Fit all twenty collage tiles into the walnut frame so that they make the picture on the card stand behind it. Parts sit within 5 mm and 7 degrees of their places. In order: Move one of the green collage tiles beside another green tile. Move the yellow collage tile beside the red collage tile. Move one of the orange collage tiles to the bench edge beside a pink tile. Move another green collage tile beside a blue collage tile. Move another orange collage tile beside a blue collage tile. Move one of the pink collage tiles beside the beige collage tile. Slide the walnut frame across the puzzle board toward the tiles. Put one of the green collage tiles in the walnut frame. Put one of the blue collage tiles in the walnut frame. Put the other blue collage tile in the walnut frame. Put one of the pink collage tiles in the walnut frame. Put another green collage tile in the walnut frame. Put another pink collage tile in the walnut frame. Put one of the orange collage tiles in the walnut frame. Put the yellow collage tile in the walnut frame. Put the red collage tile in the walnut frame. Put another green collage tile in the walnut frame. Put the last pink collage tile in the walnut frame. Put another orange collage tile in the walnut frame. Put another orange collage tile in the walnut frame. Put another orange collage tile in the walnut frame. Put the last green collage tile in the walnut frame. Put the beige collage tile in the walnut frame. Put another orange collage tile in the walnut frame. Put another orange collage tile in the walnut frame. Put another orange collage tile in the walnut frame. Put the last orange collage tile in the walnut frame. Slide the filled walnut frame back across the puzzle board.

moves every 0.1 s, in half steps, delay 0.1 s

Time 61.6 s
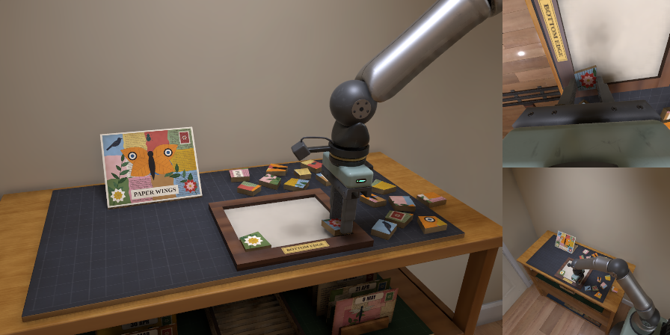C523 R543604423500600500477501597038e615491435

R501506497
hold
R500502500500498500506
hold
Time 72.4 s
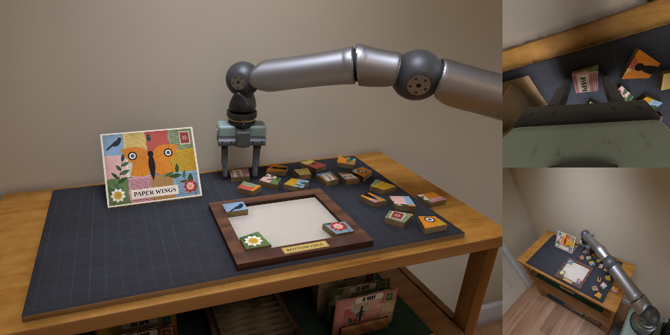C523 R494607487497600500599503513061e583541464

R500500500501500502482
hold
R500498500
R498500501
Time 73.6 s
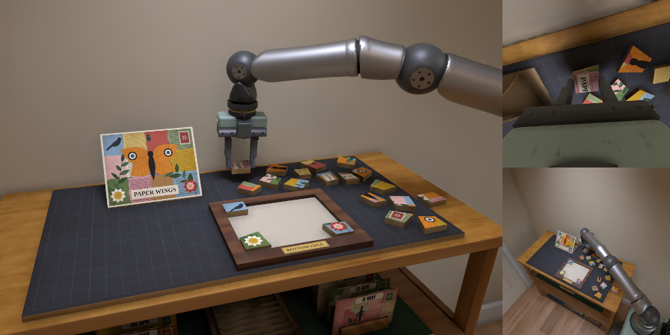C523 R495599483497600501598503522046e585535462

R524488415502442499500
R528496403502432499500
R527500397502428499500
R528498394501428497500
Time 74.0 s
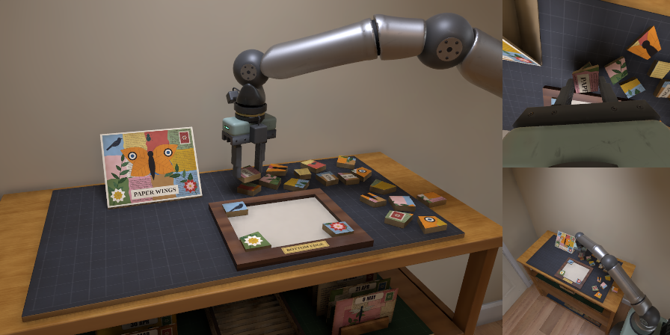C523 R501598462497600501576502565046e590520450

R529498396501428497500
R529500396501428497500
R529500396499428498500
R529500396500428500500
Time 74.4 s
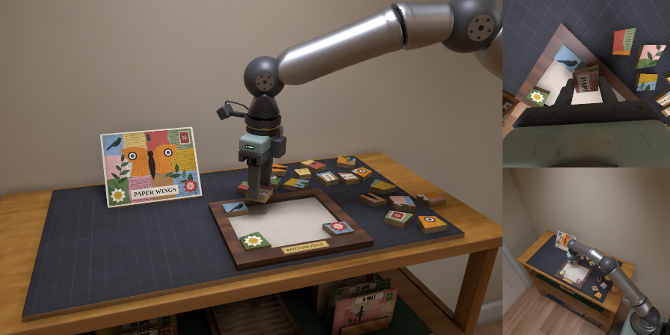C523 R507598439498600500530501595046e595513442

R530500398500430500500
R526504404499434498500
R518510427501448497500
R514512448500464500500
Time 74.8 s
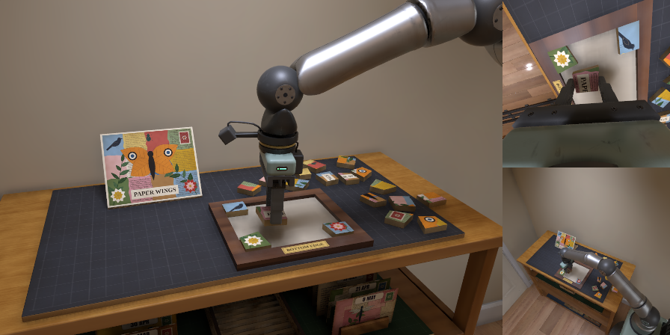C523 R512599419499600500482500598046e597510435

R508508473500482500500
R502504490500494500500
hold
hold
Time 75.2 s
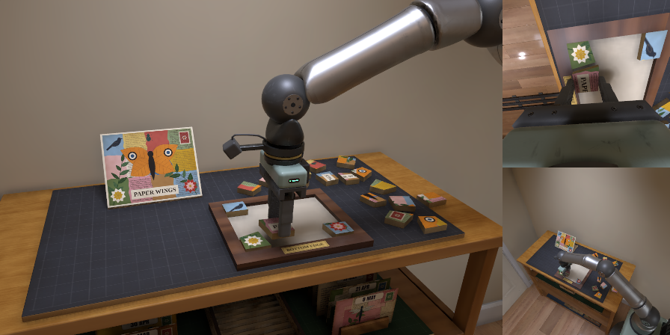C523 R514600415499600500473500596046e597511434

hold
R501504502
R501510502500502500500
R500516500
R500520500
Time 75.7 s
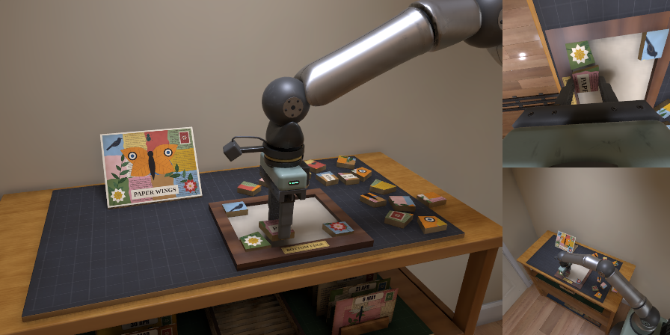C523 R514602416499600500474500597046e597511434

R500516496
R497510493
R498508494
R499506498
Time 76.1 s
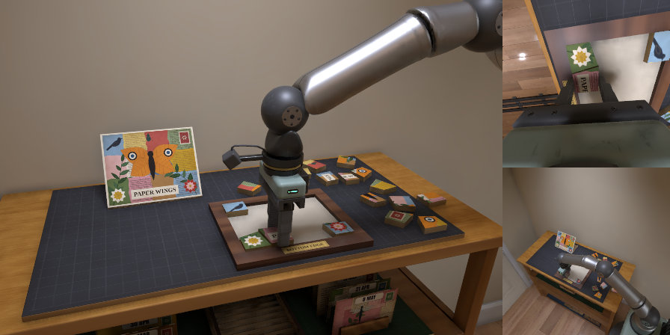C523 R513605415499600500474500597046e596513434

R500502500
R500502500500500500510
R500502500500500500506
hold
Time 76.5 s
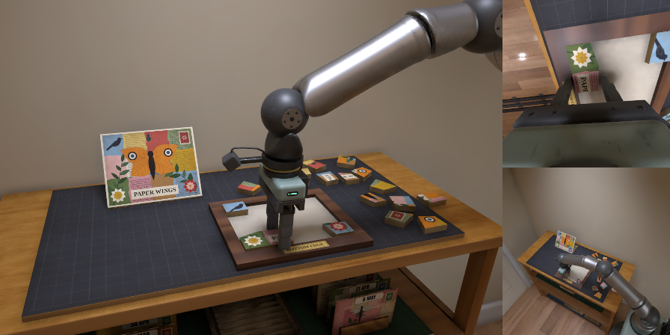C523 R513605415499600500474500597052e596513433

hold
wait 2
R500494500
R501488502
R508478503500498500500
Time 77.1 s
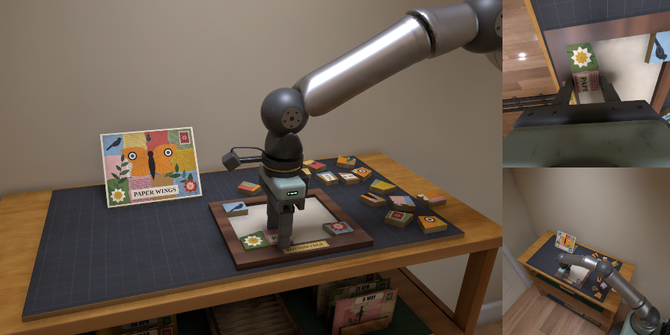C523 R513604415499600500474500597052e596512434

R520470506500494500503
R546472515500486500500
R570482526500478500500
R590490533500472500500
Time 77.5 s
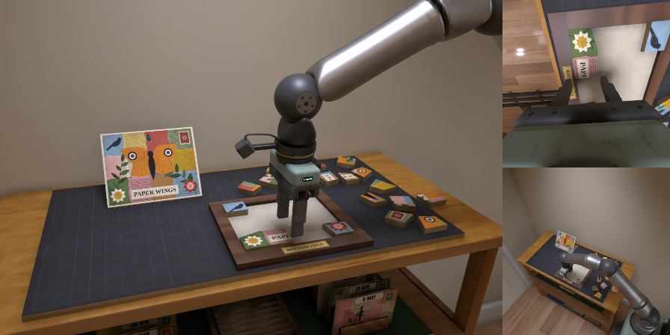C523 R523599418499600500465500594055e603502437

R600496535499468498500
R603500536501468497500
R603500536501468497500
R602500534501468497500
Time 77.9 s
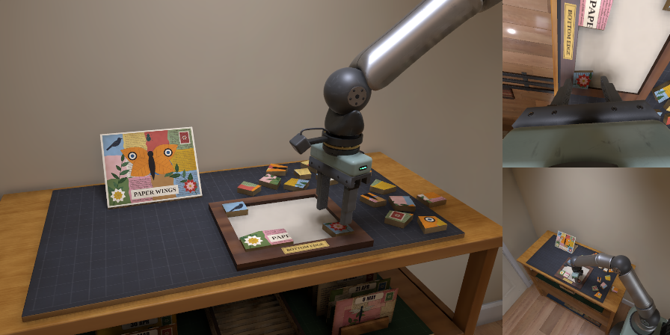C523 R548598427499600500440500580055e618488443

R601500537500468500500
R600502535500468500500
R595504533501470497500
R574508525501478497500
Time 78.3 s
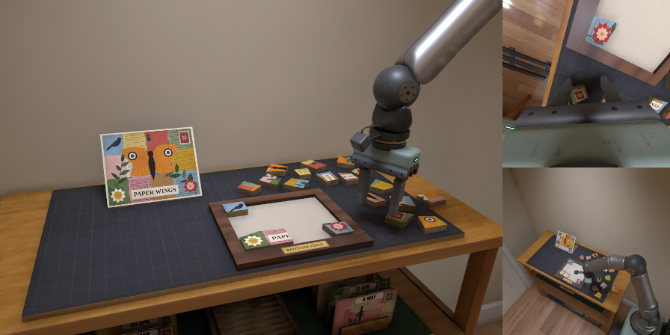C523 R567599433499600500425499566055e632479448

R552510519499484498500
R526510510
R508506503
R500502500502500499500
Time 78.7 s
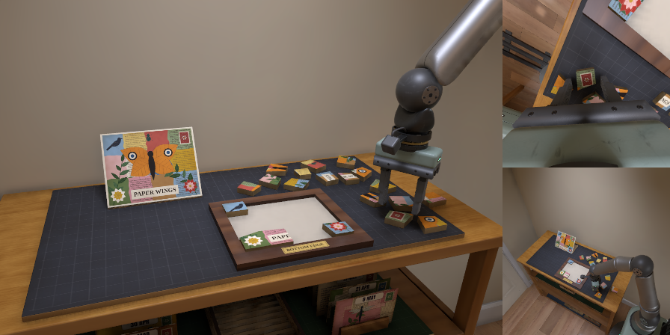C523 R574601436500600499420500560055e636477449

hold
hold
R500506500
R500512500
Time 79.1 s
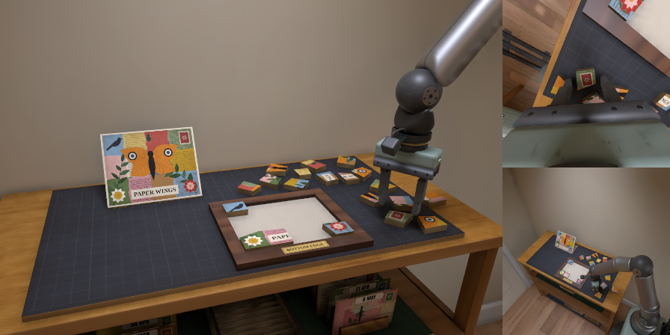C523 R574601436500600500420500560055e636477449

R502520499
R502524499
R499522498
R500514500
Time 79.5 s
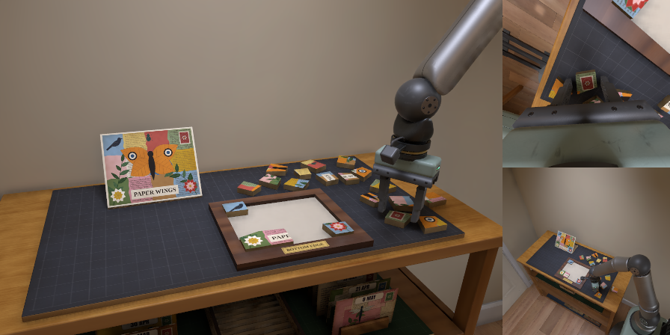C523 R574606436500600500420500560055e632479448

hold
R500502500
R500500500500500500482
R500500500
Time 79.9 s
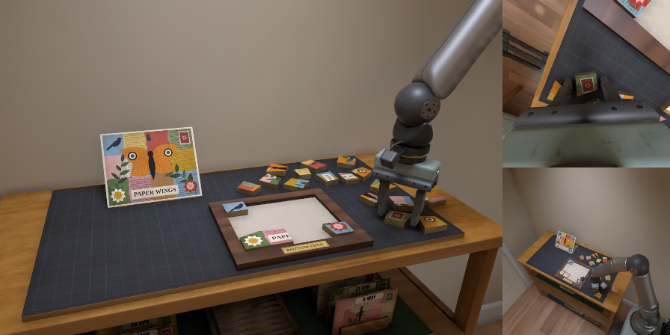C523 R574607436500600500420500560041e632479448

hold
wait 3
R500492500
R500484500
R496470502500504500500
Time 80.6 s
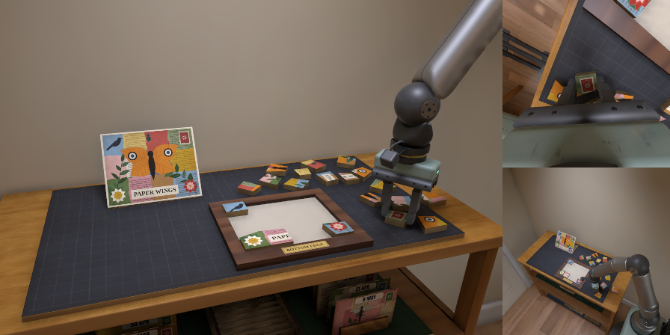C523 R574606436500600500420500560041e633479448

R491460504500512500500
R478464510500534500500
R461478515500558500500
R448492520500578500500
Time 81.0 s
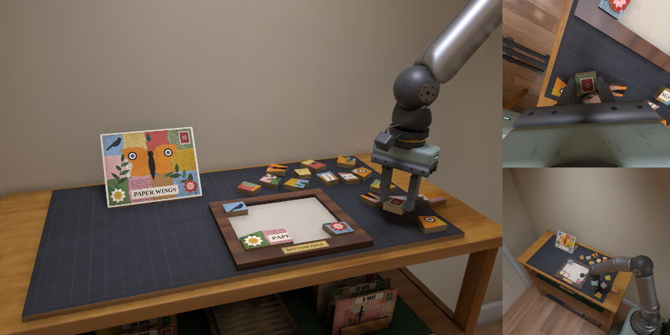C523 R571598437500600500433500574041e635478448

R443498525500590500500
R439500526500594500500
R439502526500594500500
R439502526501594502500
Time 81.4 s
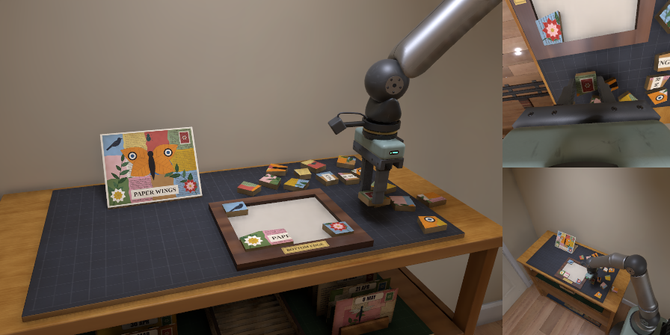C523 R558598443500600500495500600041e626482446

R439500526501594502500
R439500524500594500500
R439500524500594500500
R441502525501592502500
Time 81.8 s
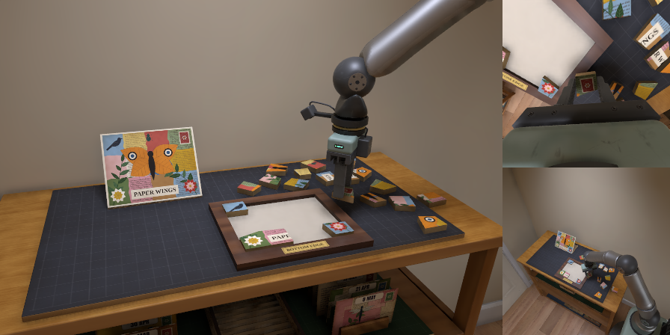C523 R545598448500600500562500578041e617488442

R443504525501588502500
R454508520500572500500
R469512514500550500500
R483510507501526502500
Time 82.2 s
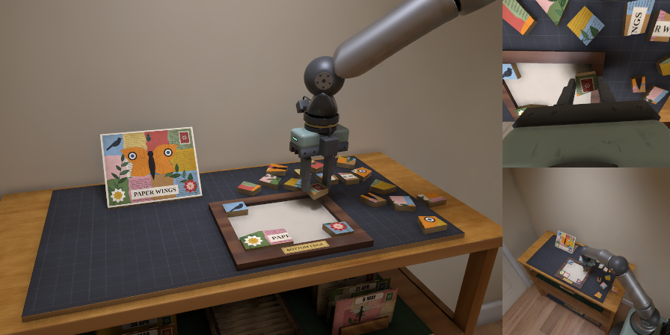C523 R534599453500600500595500530041e610495440

R494506502501510502500
hold
R500500500
hold
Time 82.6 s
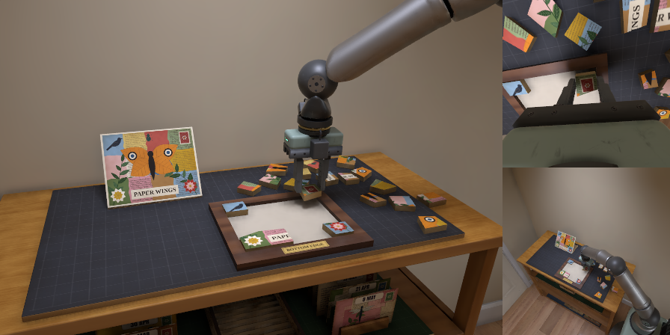C523 R532600454500600500598500522041e609496439

hold
R502504499
R502508499500498500500
R501514497
R500518500
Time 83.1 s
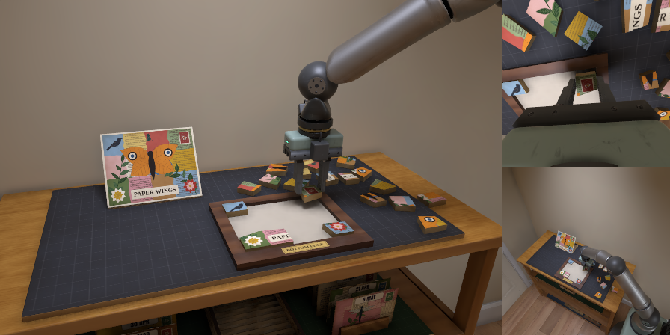C523 R532602453500600500597500523041e609496439

R502518504
R503512507
R502506506
R501504502
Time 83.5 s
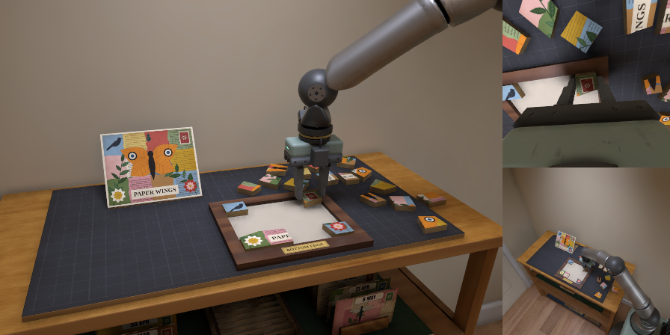C523 R533605454500600500597500523041e608497439

hold
R500502500500500500510
R500500500500500500506
R500500500
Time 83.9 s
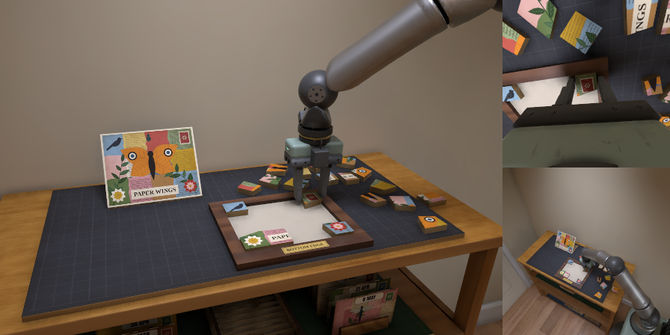C523 R533605455500600500597500523047e607497439

hold
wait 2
R500496500
R500490500500498500500
R504478505500494500500
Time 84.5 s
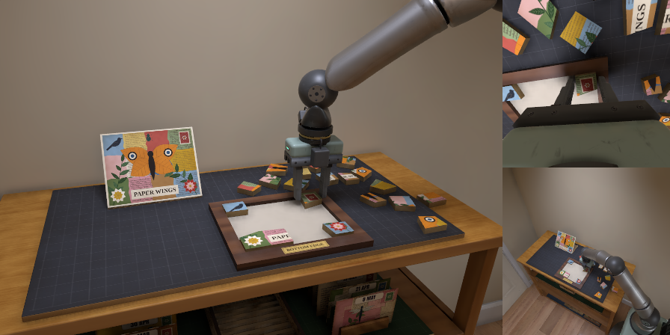C523 R533604455500600500597500524047e608497440

R509470511500484500509
R525474526499462498500
R538482542499440498500
R548490555500426500500
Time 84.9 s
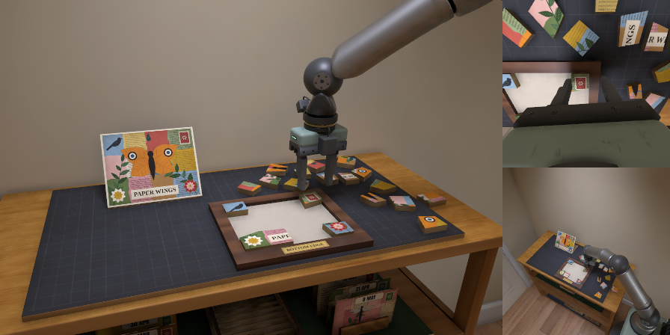C523 R538599460500600500587500549056e613492444

R554496559500416500500
R558500562500410500500
R558502562500410500500
R557502560500412500500
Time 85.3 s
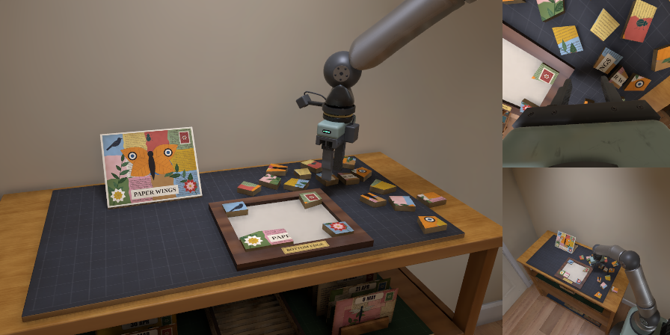C523 R550599474499600500538500592056e621486455

R551504556499418498500
R539508544499436498500
R526512530500456500500
R515510513500478500500
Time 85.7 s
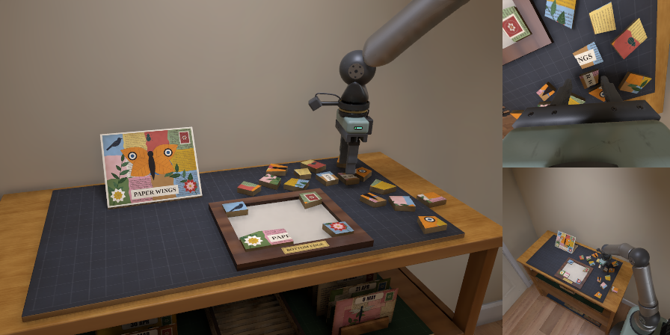C523 R559600483500600500490500599056e626484463

R504504505
R500502500502498499500
hold
R500500500
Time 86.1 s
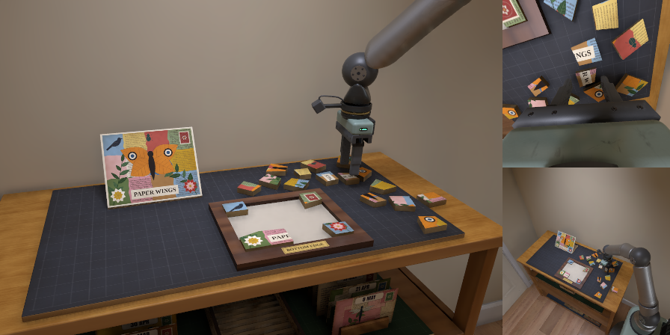C523 R560601484500600500486500599056e626484463

hold
R500502500
R500506500
R500510500
R500518500500502500500
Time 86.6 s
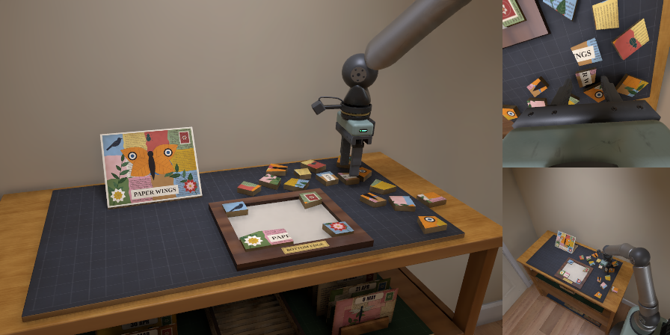C523 R560602484500600500486500599056e625484463

R500526500
R500522500
R502514499
R502506499
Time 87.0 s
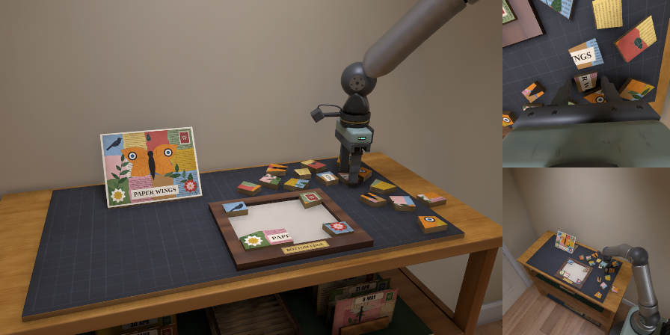C523 R560607484500600500487500599056e623486464

R500502500
hold
R500500500500500500483
hold
hold
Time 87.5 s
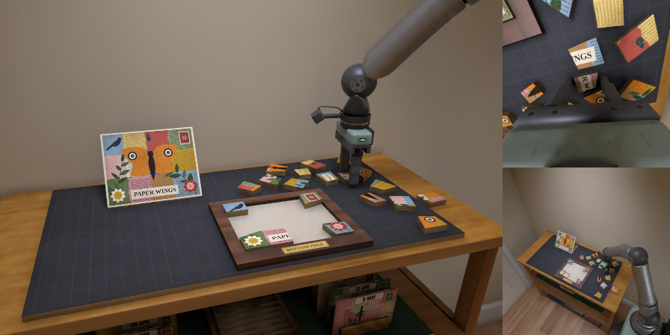C523 R560607484500600500487500599041e623486464

hold
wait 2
R500494500
R500484500
R496468495
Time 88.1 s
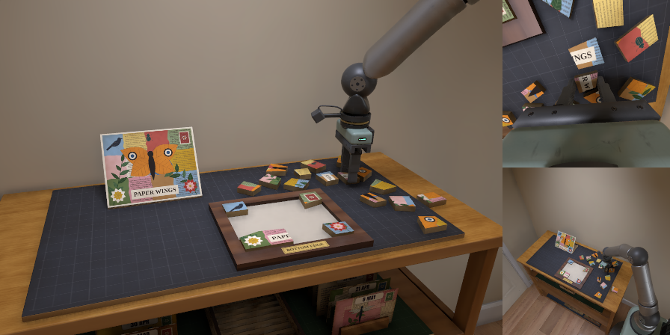C523 R560605484500600500487500599041e623485464

R493460488
R480466465
R467478440
R456490419
